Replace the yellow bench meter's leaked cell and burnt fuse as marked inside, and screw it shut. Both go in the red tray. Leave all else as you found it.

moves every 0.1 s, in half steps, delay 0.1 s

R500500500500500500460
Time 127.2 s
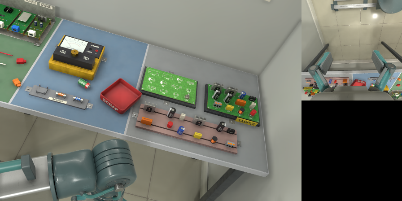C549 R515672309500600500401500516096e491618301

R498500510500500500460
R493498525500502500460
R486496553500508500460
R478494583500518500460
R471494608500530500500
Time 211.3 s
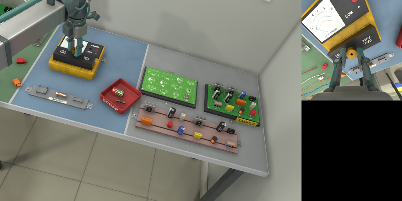C549 R474696465500600500578500437027e463638443

R500510500
hold
hold
R499504499501526501500
R499504499501558501500
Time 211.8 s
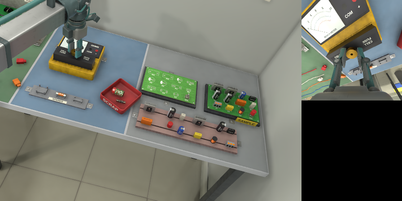C549 R474697465500600500578500437027e463639443

R499504499500594500500
R499504499500616500500
R499504499501630501500
R499504499501636501500
R499504499501638501500
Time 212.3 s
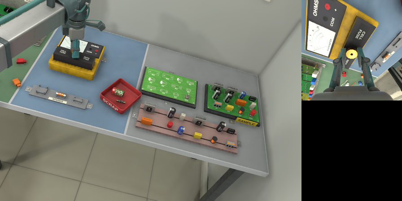C549 R474697465500600500523500403027e463639443

R499504499501636501500
R499504499501636501500
R499504499501636501500
R499504499500638500500
R499504499500638500500
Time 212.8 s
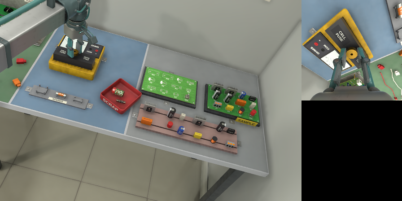C549 R474697465500600500429500430027e463639442

R499504499500638500500
R499504499501636501500
R499504499501636501500
R499504499501638501500
R499504499499638501500
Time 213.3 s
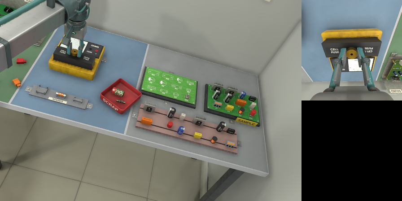C549 R474697465500600501403500525027e463639442

R499504499500638503500
R499504499500636503500
R499504499501636501500
R499504499501636501500
R499504499501638501500
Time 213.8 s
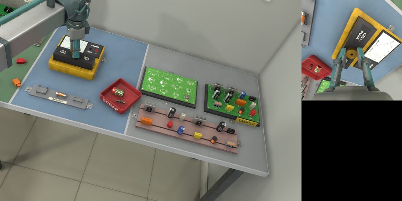C549 R474698465501600500471500596027e463639443

R499504499501638501500
R499504499501638501500
R499504499501636501500
R499504499501636501500
R499504499501638501500
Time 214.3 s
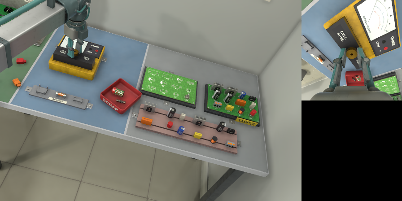C549 R474698465500600500567500574027e463640443

R499504499500634500500
R499504499500620500500
R499504499500596500500
R499504499500562500500
hold
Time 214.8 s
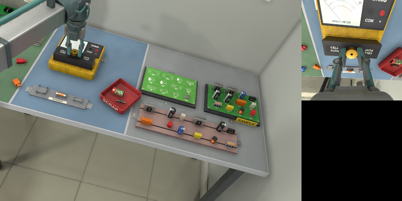C549 R474698465500600500600500491027e463640442

hold
hold
hold
R499504499500498500510
R499504499500492500507
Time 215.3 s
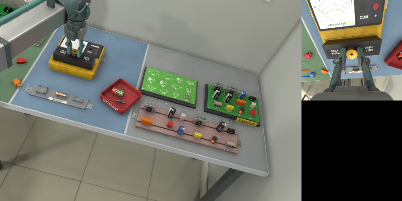C549 R474698465500600500598500478027e463640442

R500502500500470500500
R500498500500442500500
R500498500500412500500
R500500500500388500500
R500500500500376500500
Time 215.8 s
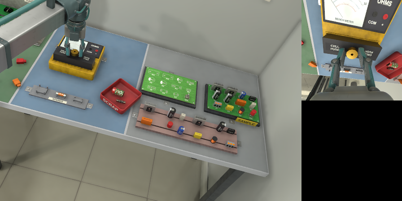C549 R474698465500600500599500516034e463640442

R501500501500370500500
R501500501500370500500
R500500500500370500500
R500500500500370500500
R500500500500370500500
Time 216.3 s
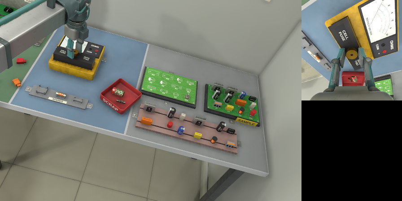C549 R474698465500600500542500591034e463640442

R500500500500370500500
R500500500500370500500
R500498500500370500500
R500498500500368500500
R500500500501368499500
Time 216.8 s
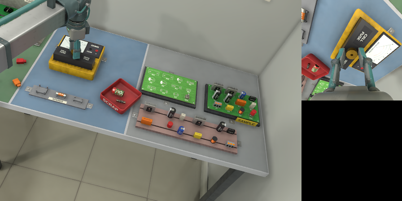C549 R474698465500600500448500585034e463640442

R500500500501370499500
R500500500501370499500
R500500500499370499500
R500500500499370499500
R500500500499370499500
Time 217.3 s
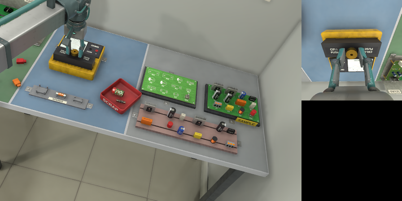C549 R474698465500600500400500503034e463640442

R500500500500370500500
R500500500500370500500
R500500500500370500500
R500500500500368500500
R500498500500368500500
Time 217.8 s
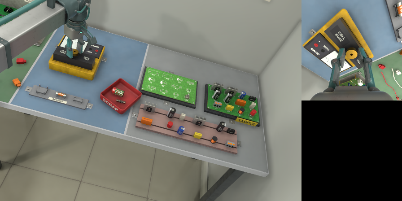C549 R474698465500600500442500418034e463640442

R500498500500372500500
R500500500500388500500
R500500500500408500500
R500500500500442500500
R500500500501472499482
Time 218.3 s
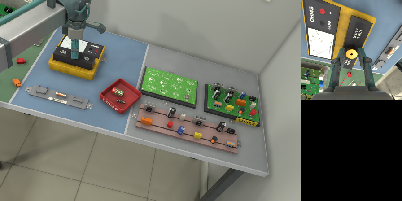C549 R474698465500600500524500403034e463640443

R500500500501496499500
R500500500500508500500
R500500500500532500500
R500500500500558500500
R500500500500590500500
